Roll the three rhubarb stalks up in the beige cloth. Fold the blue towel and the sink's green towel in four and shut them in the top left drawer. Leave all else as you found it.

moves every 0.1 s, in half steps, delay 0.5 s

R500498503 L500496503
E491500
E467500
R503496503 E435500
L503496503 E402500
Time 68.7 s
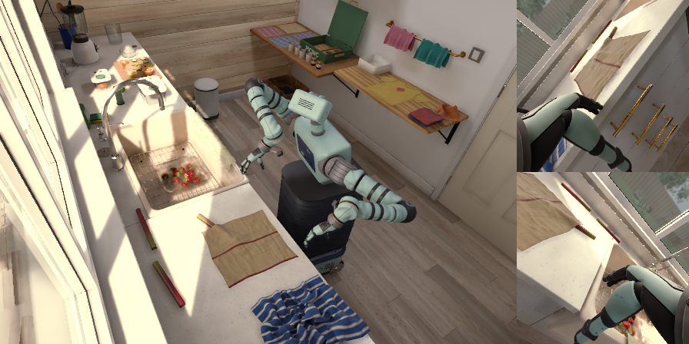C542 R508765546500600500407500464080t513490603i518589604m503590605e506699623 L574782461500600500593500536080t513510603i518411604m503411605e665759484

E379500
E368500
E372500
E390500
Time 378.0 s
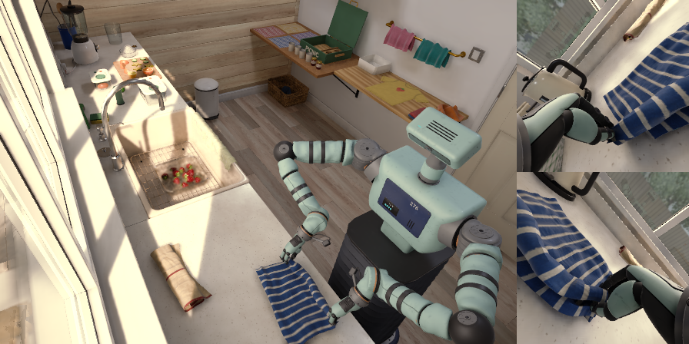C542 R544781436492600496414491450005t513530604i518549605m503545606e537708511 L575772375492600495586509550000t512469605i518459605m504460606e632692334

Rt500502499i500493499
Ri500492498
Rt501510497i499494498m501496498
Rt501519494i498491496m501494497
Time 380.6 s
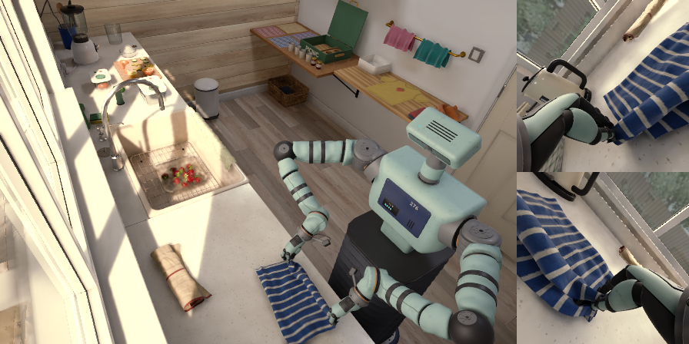C542 R544780436492600496414491450000t512532606i518544606m501542607e537707511 L575771375492600495586509550000t512469605i518459605m504460606e632692334

R501466503 L503484502
R501480503 Le499486502
hold
R502496501
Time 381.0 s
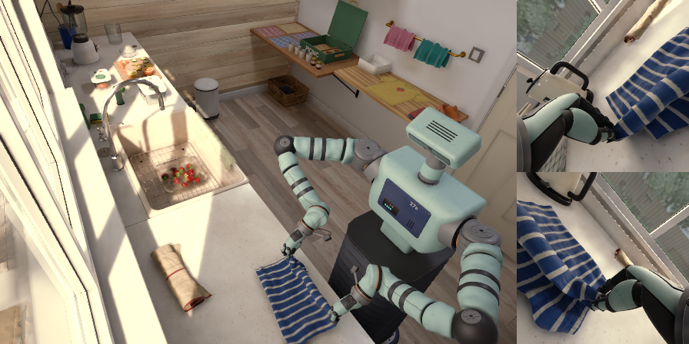C542 R543771437492600495414491450000t512532606i518544606m501542607e537700513 L576768375492600495586509550000t512469605i518459605m504460606e634689333

hold
hold
hold
L503496502
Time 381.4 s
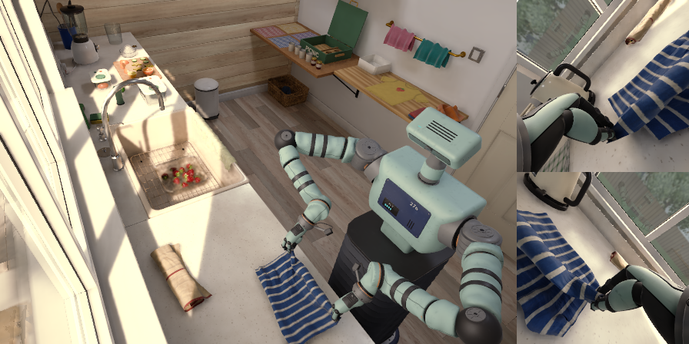C542 R543766437492600496414491450000t512532606i518544606m501542607e537697514 L576766375492600495586509550000t512469605i518459605m504460606e633687334

R500484500 L503482499499500502500
R496458495498500503500 L498458496498500503500
R493436491496500507500 L496438495497500505500
R491426492495500509500 L497426494496500507500
R491418492495500509500 L496418491495500509500
R490412489495500509500e509446508 L496412491494500510500
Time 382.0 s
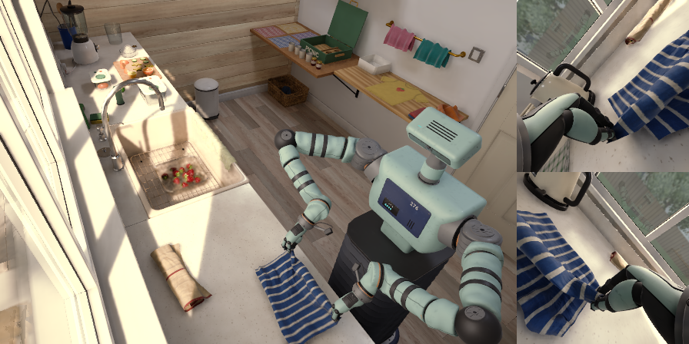C542 R543765437492600496414491450000t512532606i518544606m501542607e538696515 L576765375492600495586509550000t512469605i518459605m504460606e634686334

R488410488495500509500e512444507 L495408492495500509500
R490408489495500509500 L495408492495500509500
R492408490495500509500 L495410492495500509500e533452508
R491410492495502509500 L495410492495500509500e532454509
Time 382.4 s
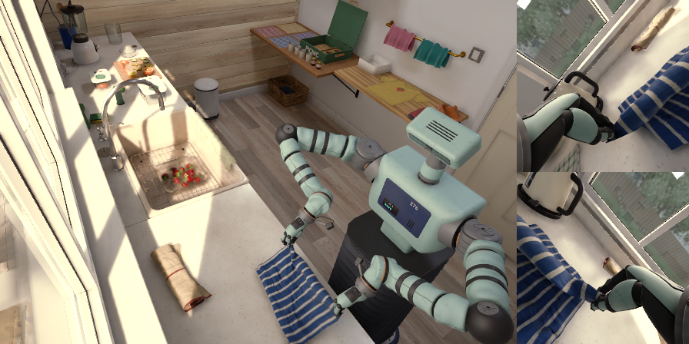C542 R540751435487599492415485450000t512532606i518544606m501542607e539687517 L574751374488599493585514550000t512469605i518459605m504460606e639677333

R494414494496502507500 L497414494496500507500e532462509
R498416496498500508500 L499416495497500505500
R499412495498500508500 L499414495497500505500
R497410494497500505500 L499410495496500507500
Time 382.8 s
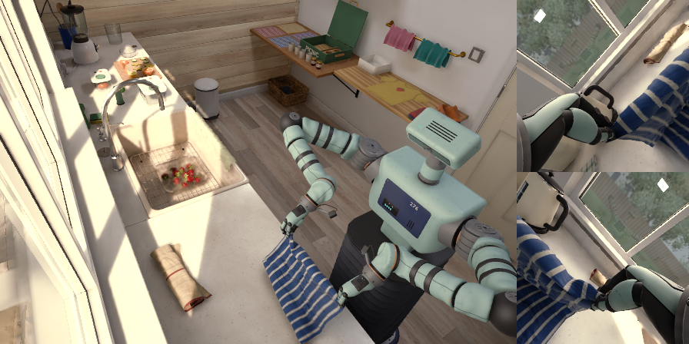C542 R538732433481597489416478450000t512532606i518544606m501542607e542675519 L573732372481597489584522549000t512469605i518459605m504460606e647666334

R499412495497500505500 L499410495496500507500
R500410496496500507500 L498410496497498505500
R499412497496500507500 L499412497497500505500
R499416497497500505500 L500414496497500505500
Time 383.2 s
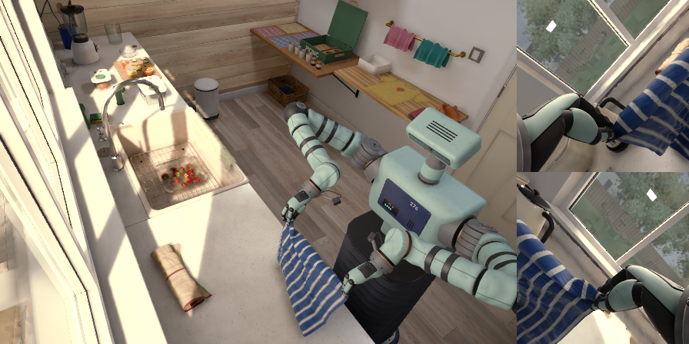C542 R536713431475596486417472452000t512532606i518544606m501542607e546667520 L572713370476596486583528548000t512469605i518459605m504460606e654658336

R500420496498500503500 L500420496497500505500
R500424496498500503500 L499426497497500505500
R499434497497500505500 L499434497
R501442498 L499442497498500503500
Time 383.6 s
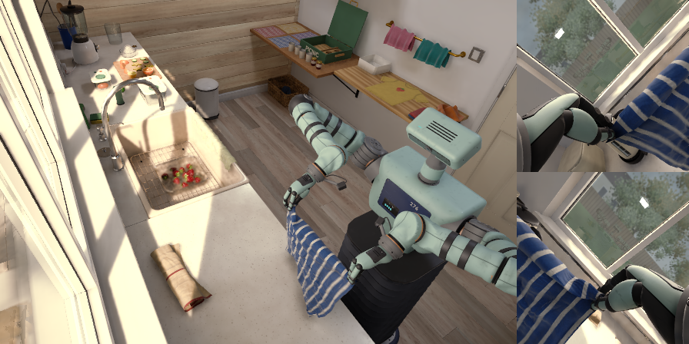C542 R535693430471594484419467452000t512532606i518544606m501542607e549660521 L571693369472595484582533548000t512469605i518459605m504461606e660652338

R500458500498500503500 L500458500
R502480501 L502480501
hold
hold
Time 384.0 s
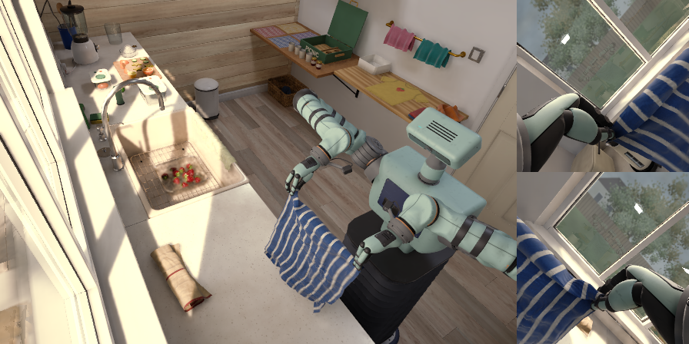C542 R535676428469593482420464453000t512532606i518544606m501542607e552655520 L570676368469593482581536547000t512469605i518459605m504461606e662649341

hold
hold
hold
hold
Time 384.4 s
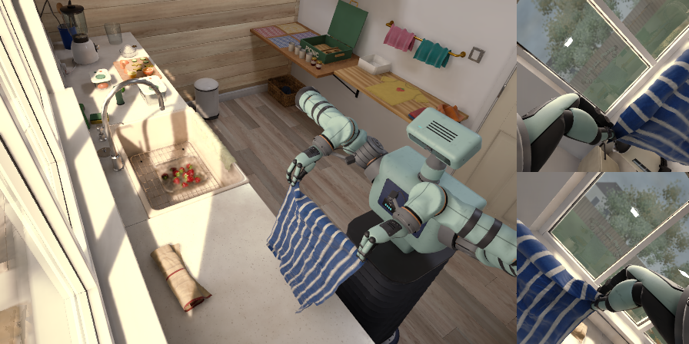C542 R534669428467593481420462453000t512532606i518544606m501542607e553654520 L570669367467593482580537547000t512469605i518459605m504461606e662647342

B499501497
B496504488
B491509476
B487515463
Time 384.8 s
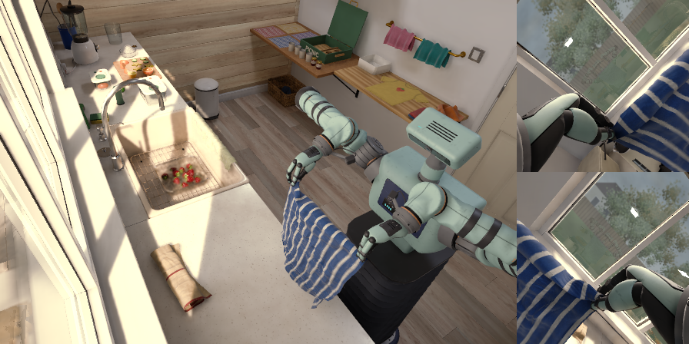C542 R534669428467593481420462453000t512532606i518544606m501542607e553654520 L570669367467593482580537547000t512469605i518459605m504461606e663647342

L514494499499500502500 B483519452
B480523443
B477526436
B476528430
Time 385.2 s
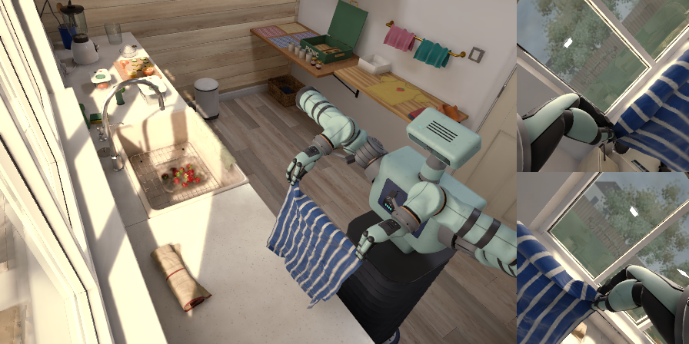C542 R534670431467593482419462455000t512532606i518544606m501542607e558654523 L568670369467593482581537545000t512469605i518460605m504461606e661647340

B475529427
B475530426
B475529428
B476527432
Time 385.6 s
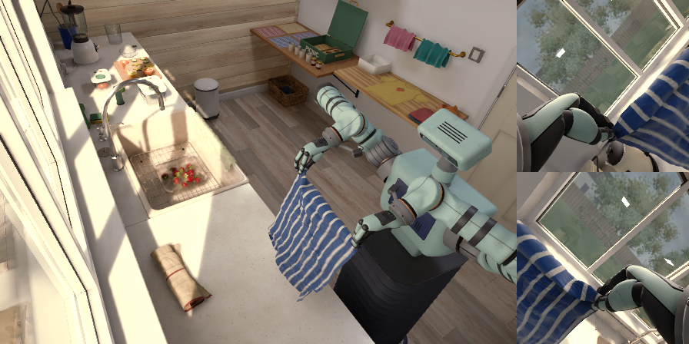C542 R545669445464592487413462468000t512532606i518544606m501542607e583653533 L568669379464593487587538531000t512469605i518460605m504461606e654647336

B478525438
B481522446
B485518456
B489513467
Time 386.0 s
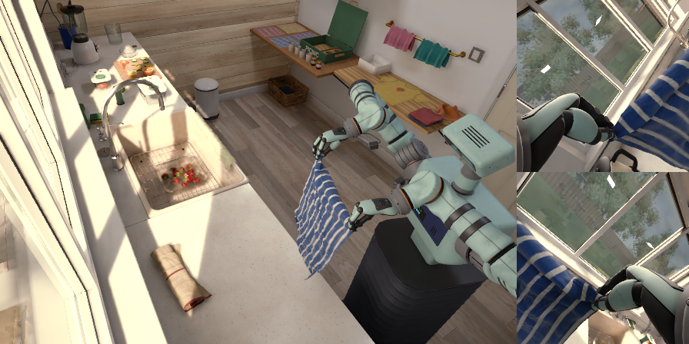C542 R561669463462593495408462489000t512532606i518544606m501542607e618654540 L569669393463593496592538511000t512469605i518460605m504461606e643647332

B493508479
hold
hold
hold
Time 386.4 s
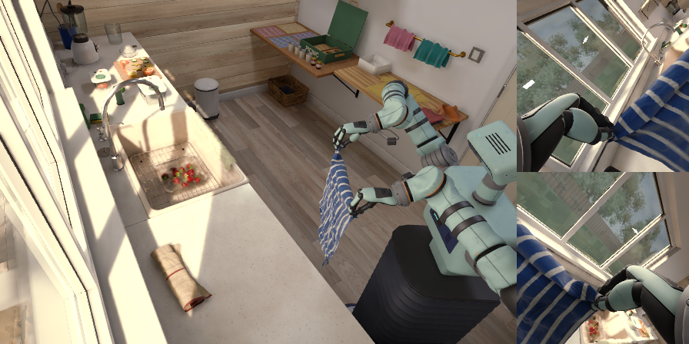C542 R578669474462592503408462506000t512532606i518544606m501542607e645654539 L573669403462593503592538494000t512469605i518460605m504461606e634648330

hold
hold
hold
hold
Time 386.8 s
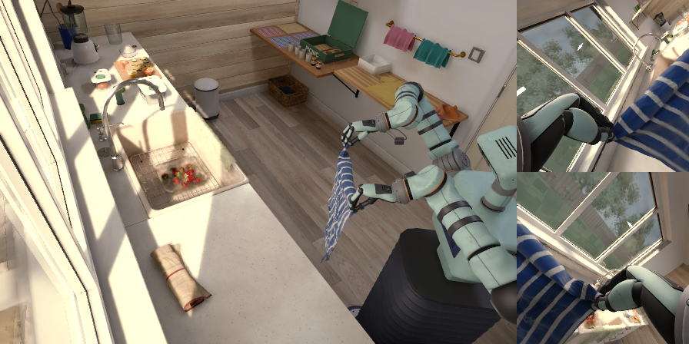C542 R582669476462593505408462510000t512532606i518544606m501542607e651654538 L573669406462593505592538489000t512469605i518460605m504461606e632648330

hold
hold
hold
hold
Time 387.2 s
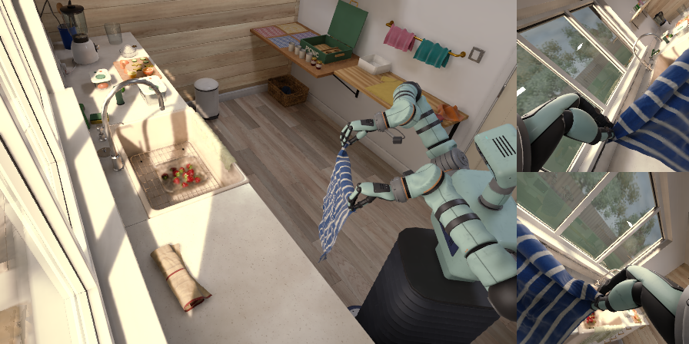C542 R581669477462593504408462510000t512532606i518544606m501542607e651654539 L573669407463593505592538489000t512469605i518460605m504461606e632647330

hold
hold
hold
hold
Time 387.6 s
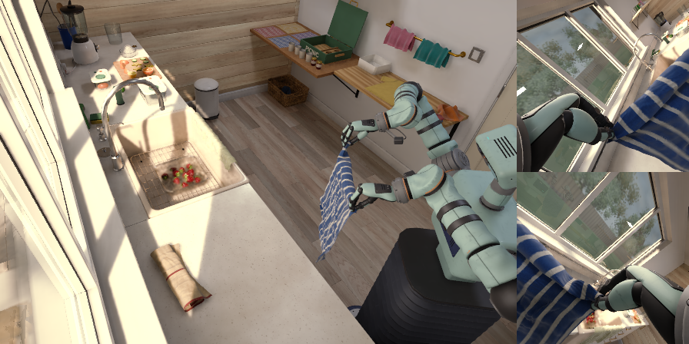C542 R581669477462593504408462510000t512532606i518544606m501542607e651654539 L573669406463593505592538489000t512469605i518460605m504461606e632647330

hold
hold
hold
hold
